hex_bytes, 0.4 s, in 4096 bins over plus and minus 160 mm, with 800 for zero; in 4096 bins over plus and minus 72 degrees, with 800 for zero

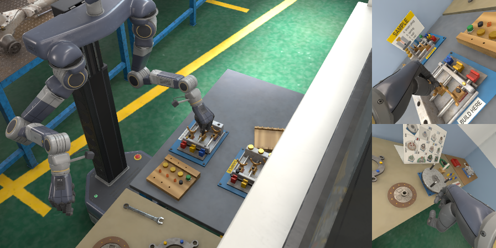R -415 1136 723, 0 100 0, 8 0 -100, 10, tips 18 29 106, 18 65 108, 6 43 74, -10 40 66, -21 39 59. L 56 1287 1226, 0 100 0, -66 0 75, 0, tips 8 -47 122, 18 -44 123, 6 -44 67, -10 -41 60, -21 -40 54. Base. Camera 1358, -1 71 70, 100 2 0

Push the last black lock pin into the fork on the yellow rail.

800800800800800800E438008008008008008008008008008008008008008008008008037A4800800800FFF8067A37D58138587DC800800800800800800800800800800800800
